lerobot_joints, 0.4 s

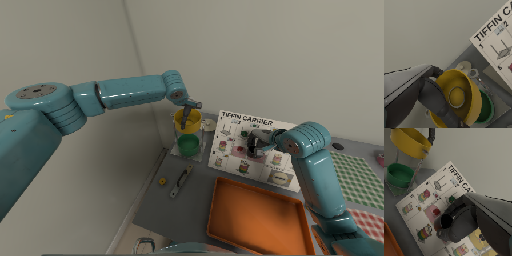R joints 19 25 -10 135 19 -105 25, 425 -241 202, 0 0 -100, 100 0 0, 37, tips 15 19 124, 21 71 125, 4 70 125. L joints 94 16 -93 81 62 -66 55, 577 18 235, -7 3 -100, -95 29 7, 96, tips 16 24 117, 21 -110 120, 4 -109 125. Torso joints 350. Base. Head 0 46. Camera 135 0 627, 69 0 -72, 0 -100 0
{"right_j1.pos": 18.8, "right_j2.pos": 25.5, "right_j3.pos": -10.1, "right_j4.pos": 134.8, "right_j5.pos": 19.2, "right_j6.pos": -104.7, "right_j7.pos": 25.4, "right_grip.pos": 38, "right_thumb_x.pos": 14.8, "right_thumb_y.pos": 18.8, "right_thumb_z.pos": 124.3, "right_index_x.pos": 20.6, "right_index_y.pos": 70.6, "right_index_z.pos": 125.4, "right_middle_x.pos": 4.1, "right_middle_y.pos": 70.4, "right_middle_z.pos": 125.4, "left_j1.pos": 93.6, "left_j2.pos": 16.0, "left_j3.pos": -93.3, "left_j4.pos": 81.1, "left_j5.pos": 62.1, "left_j6.pos": -65.5, "left_j7.pos": 54.5, "left_grip.pos": 100, "left_thumb_x.pos": 15.7, "left_thumb_y.pos": 24.1, "left_thumb_z.pos": 117.0, "left_index_x.pos": 21.5, "left_index_y.pos": -110.3, "left_index_z.pos": 120.0, "left_middle_x.pos": 4.2, "left_middle_y.pos": -109.3, "left_middle_z.pos": 124.8, "t1.pos": 349.9, "forward.pos": 0.0, "left.pos": 0.0, "turn_left.pos": 0.0, "pan.pos": 0.1, "tilt.pos": 46.0}

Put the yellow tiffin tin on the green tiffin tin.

{"right_j1.pos": 18.7, "right_j2.pos": 25.5, "right_j3.pos": -10.1, "right_j4.pos": 134.8, "right_j5.pos": 19.2, "right_j6.pos": -104.7, "right_j7.pos": 25.4, "right_grip.pos": 22, "right_thumb_x.pos": 16.5, "right_thumb_y.pos": 35.6, "right_thumb_z.pos": 120.5, "right_index_x.pos": 20.7, "right_index_y.pos": 60.4, "right_index_z.pos": 123.2, "right_middle_x.pos": 5.2, "right_middle_y.pos": 64.6, "right_middle_z.pos": 123.5, "left_j1.pos": 93.4, "left_j2.pos": 16.1, "left_j3.pos": -93.4, "left_j4.pos": 81.1, "left_j5.pos": 61.9, "left_j6.pos": -65.4, "left_j7.pos": 54.5, "left_grip.pos": 100, "left_thumb_x.pos": 12.3, "left_thumb_y.pos": 7.0, "left_thumb_z.pos": 122.0, "left_index_x.pos": 19.7, "left_index_y.pos": -89.7, "left_index_z.pos": 125.0, "left_middle_x.pos": 5.2, "left_middle_y.pos": -89.6, "left_middle_z.pos": 126.7, "t1.pos": 350.0, "forward.pos": 0.0, "left.pos": 0.0, "turn_left.pos": 0.0, "pan.pos": 0.2, "tilt.pos": 45.9}
